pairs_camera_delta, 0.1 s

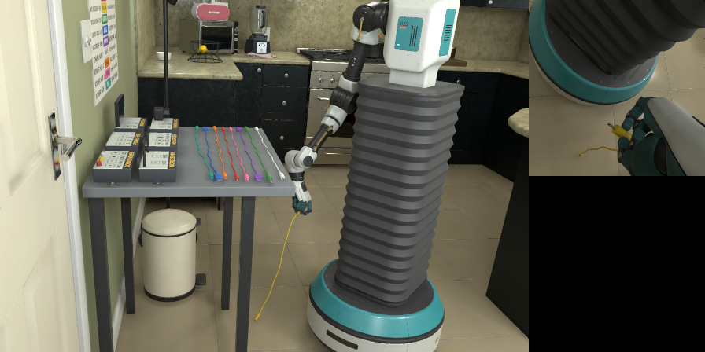R 125 143 2021, -44 77 45, 73 60 -32, 0, tips 11 60 111, 16 81 108, 6 45 74, -10 40 65, -21 39 58. Base. Camera 1338, 6 -94 -34

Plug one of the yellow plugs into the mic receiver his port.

position x=-6 y=-8 z=+19 rotation rx=+1.4 ry=+2.3 rz=+1.2 thumb thumb_x=+3 thumb_y=+11 thumb_z=-8 index index_x=+0 index_y=-5 index_z=-1 middle middle_x=+0 middle_y=-1 middle_z=+0 ring ring_x=+0 ring_y=+0 ring_z=+0 little little_x=+0 little_y=+0 little_z=+0 | base forward=+0 left=+0 turn_left=+0.0
